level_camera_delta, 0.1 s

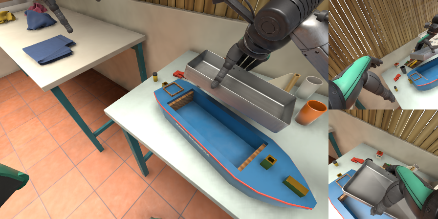R 153 255 351, -30 94 14, 59 7 80, 96, tips 16 -19 120, 21 113 120, 4 111 123, -13 111 119, -28 105 101. L -235 126 483, 55 83 4, -72 49 -49, 96, tips 15 12 123, 21 -106 124, 4 -106 125, -13 -107 122, -28 -104 102. Base. Head 18 40. Camera 466, -4 75 66, 100 5 0

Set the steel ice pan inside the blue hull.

R462507501507516500500t496523504i501479506m500486502r499489503l500500500 L500500500500500500500t500500500i500500500m500500500r500500500l500500500 B500500500
